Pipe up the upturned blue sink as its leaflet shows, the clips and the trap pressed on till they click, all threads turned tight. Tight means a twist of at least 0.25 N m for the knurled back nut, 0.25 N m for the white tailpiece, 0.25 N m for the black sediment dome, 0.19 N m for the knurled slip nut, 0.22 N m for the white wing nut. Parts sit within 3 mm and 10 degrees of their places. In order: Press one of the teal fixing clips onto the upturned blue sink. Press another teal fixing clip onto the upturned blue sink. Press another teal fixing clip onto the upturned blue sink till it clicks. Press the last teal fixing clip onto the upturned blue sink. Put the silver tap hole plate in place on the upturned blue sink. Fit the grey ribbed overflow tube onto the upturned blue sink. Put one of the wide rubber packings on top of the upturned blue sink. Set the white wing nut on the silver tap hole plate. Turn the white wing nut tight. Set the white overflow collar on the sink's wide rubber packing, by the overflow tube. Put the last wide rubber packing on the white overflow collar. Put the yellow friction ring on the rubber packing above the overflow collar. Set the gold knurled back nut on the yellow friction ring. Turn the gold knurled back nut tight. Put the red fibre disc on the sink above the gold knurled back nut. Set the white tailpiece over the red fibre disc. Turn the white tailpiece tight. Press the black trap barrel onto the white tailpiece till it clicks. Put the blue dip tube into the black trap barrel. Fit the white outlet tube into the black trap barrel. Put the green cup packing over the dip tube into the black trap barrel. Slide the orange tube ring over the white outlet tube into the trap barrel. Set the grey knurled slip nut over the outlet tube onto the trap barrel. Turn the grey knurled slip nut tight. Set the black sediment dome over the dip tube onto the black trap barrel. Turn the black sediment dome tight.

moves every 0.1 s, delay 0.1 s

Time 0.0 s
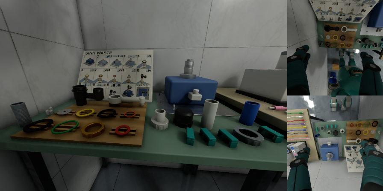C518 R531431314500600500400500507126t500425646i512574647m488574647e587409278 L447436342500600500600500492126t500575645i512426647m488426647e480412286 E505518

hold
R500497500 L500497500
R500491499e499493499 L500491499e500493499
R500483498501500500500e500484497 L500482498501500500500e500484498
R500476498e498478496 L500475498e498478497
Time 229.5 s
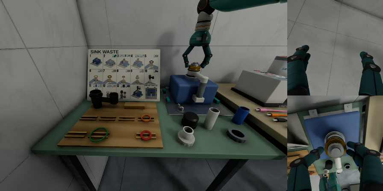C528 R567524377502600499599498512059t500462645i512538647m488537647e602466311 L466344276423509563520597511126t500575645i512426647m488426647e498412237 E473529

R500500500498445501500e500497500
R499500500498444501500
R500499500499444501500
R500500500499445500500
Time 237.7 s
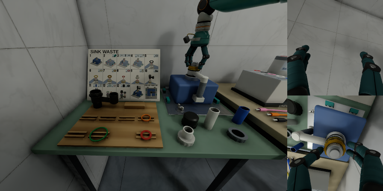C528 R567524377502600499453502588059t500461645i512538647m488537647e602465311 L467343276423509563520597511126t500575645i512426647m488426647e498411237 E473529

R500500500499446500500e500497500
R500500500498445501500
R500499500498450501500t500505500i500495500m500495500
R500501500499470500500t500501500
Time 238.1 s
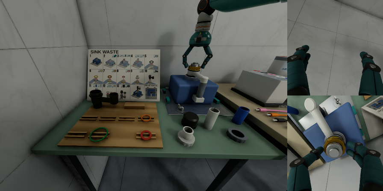C528 R567524377502600499404502529058t500462645i512537647m488536647e602465311 L466344276423509563520597511126t500575645i512426647m488426647e498412237 E473529

Rt500499500i500495500m500495500
Rt500499500i500495500m500494500
Ri500495500
Ri500495500m500499500
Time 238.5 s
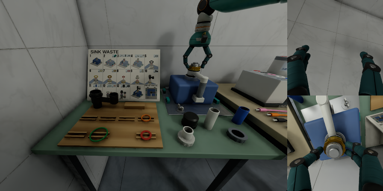C528 R567524377502600499402502520054t500460646i512531647m488531647e602465311 L466344276423509563520597511126t500575645i512426647m488426647e498412237 E473529

Rt500505499i500497499m500496499
Rt500514498i500492498m500490498
Rt500521496i500486496m500485496
Rt500521495i500485496m500484495
R500500500500505500500t500521495i500483496m500482495
R500500500501524500500
R500500500501542500500m500483496
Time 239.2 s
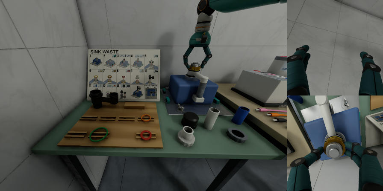C528 R567524377502600499404502527050t500463645i512531647m488530647e602465311 L466344276423509563520597511126t500575645i512426647m488426647e498412237 E473529

R500500499501550500500
R500500499501552499500e500497500
R499500499502553499500
R499500499502553499500
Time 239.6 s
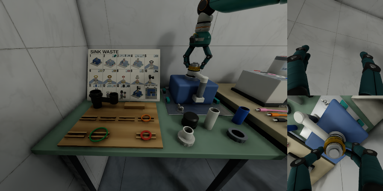C528 R567524377503600499448502586050t500463645i512531647m488530647e602465311 L466344276423509563520597511126t500575645i512426647m488426647e498412237 E473529

R499500499502552500500
R499500499502552500500
R498499499502552500500
R498500499501552500500
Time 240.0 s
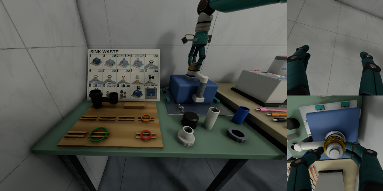C528 R568524377503600499523500597050t500464645i512531647m488531647e602466311 L466343276423509563520597511126t500575645i512426647m488426647e498411237 E473529

R498500499502552500500e500498500
R498500500502548499500
R498500500502534500500t500519496m500481495
R498500500501521500500
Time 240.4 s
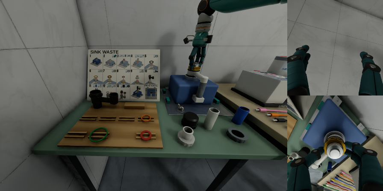C528 R566529375502600499583499556050t500464645i512531647m488531647e600470309 L464348275423509564520597511126t500575645i512426647m488426647e496416236 E473529

R498499500501515500500
R497499500501513499500
R497500500501513499500
R498500500501514499500
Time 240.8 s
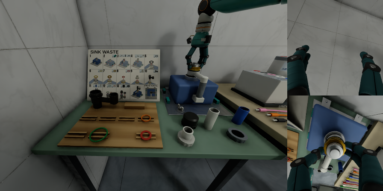C528 R566529375502600499593498536050t500464645i512531647m488531647e600470309 L465348275423509564520597511126t500575645i512426647m488426647e496416236 E473529

R498499500501514500500
R498499500501513499500
R498500500500513499500
R497500500500513499500
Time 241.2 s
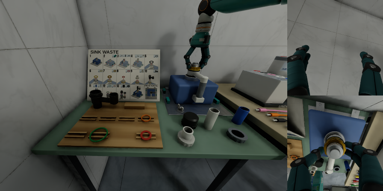C528 R566529375502600499599498516050t500464645i512531647m488532647e600470309 L464348275423509564520597511126t500575645i512426647m488426647e496416236 E473529

R497499500501510499500
R497499500501507500500
R498499499500505500500
R500500500500499500500m500479494
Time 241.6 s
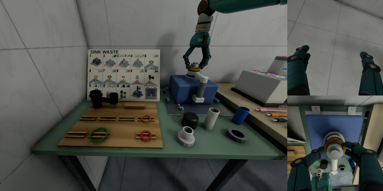C528 R566529375502600499600498503050t500465645i512531647m488532647e600470309 L464348275423509564520597511126t500575645i512426647m488426647e496416236 E473529

hold
hold
hold
hold
Rt500515497i500487497m500484496
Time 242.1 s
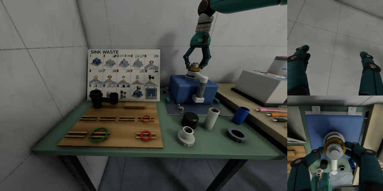C528 R567529375502600500600498505052t500463645i512531647m488533647e600471309 L464348275423509564521597511126t500575645i512426647m488426647e496416237 E473529

Rt500506499i500495499m500494499
Rt500499500i500501500m500501500
Rt500498500i500502500m500502500
Rt500497500i500503500m500503500
Rt500496500i500504500m500503500
Rt500495500i500509499m500507499
Rt500498501i500507500
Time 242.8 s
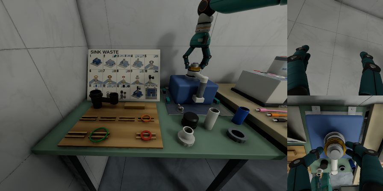C528 R566529375502600500600498505061t500459645i512536647m488537647e600471309 L464348275423509564521597511126t500575645i512426647m488426647e496416237 E473529

Ri500504500m500504500
Rm500501500
R500499500
R500493499
R499486499t500503500i500497500m500497500
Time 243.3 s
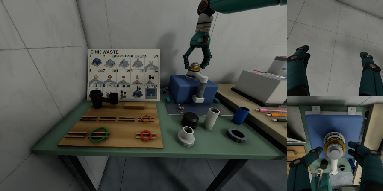C528 R566529375502600499600498505065t500458646i512540647m488541647e600470309 L464348275423509564521597511126t500575645i512426647m488426647e496416237 E473529

R494479494500498500500t500505500i500495500m500495500
R488473487500494500500t500505500i500495500m500495500
R479473477500489500500t500505500i500495500m500495500
R470479467499485500500t500505500i500495500m500495500
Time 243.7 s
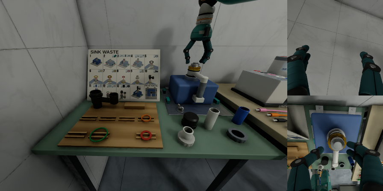C528 R563519371502600500599498511056t500463646i512536647m488536647e602466308 L464348275423509564521597511126t500575645i512426647m488426647e496416236 E473529

R463487460499482500500t500503499i500498499m500498499
R461496457499480500500t500510498i500493499m500493499
R462510458499479500500t500503500i500498500m500498500
R463522459499478501500t500499500e497506502
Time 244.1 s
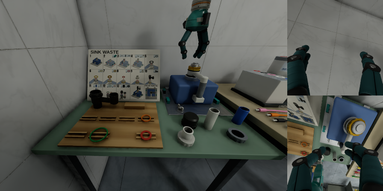C528 R547515354503600500592497538043t500471645i512530646m488531646e604466307 L464348275423509564521597511126t500575645i512426647m488426647e496416237 E473529

R465531461499479501500
R465535462499479501500i500501500
R465539462499479500500
R466539463499479500500
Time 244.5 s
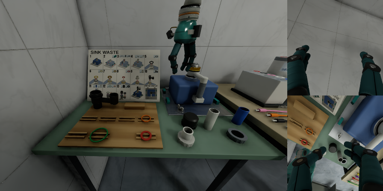C528 R531529336502600500575498566046t500468645i512531647m488531646e599473310 L464348275423509564521597511126t500575645i512426647m488426647e496416237 E473529

R466539463499479501500
R466538463500479501500
R466538462500479500500
R466538463500480500500e469529507
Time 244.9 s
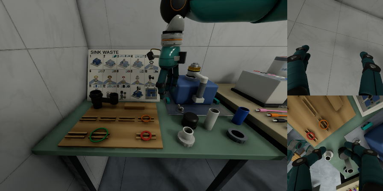C528 R517545320502600501551499586046t500468645i512531647m488531646e589486313 L464348275423509564521597511126t500575645i512426647m488426647e496416237 E473529

R468536465500481501500e469526504
R472531470500483501500
R479522477500487500500
R487516485499492500500
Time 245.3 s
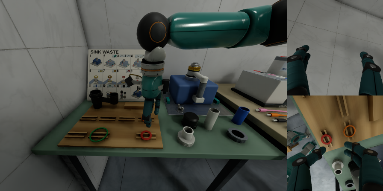C528 R503560305501600501525499597046t500468645i512531647m488531646e576496314 L464348275423509564521597511126t500575645i512426647m488426647e496416236 E473529

R494507493500496501500
hold
R500500500500500500500
hold
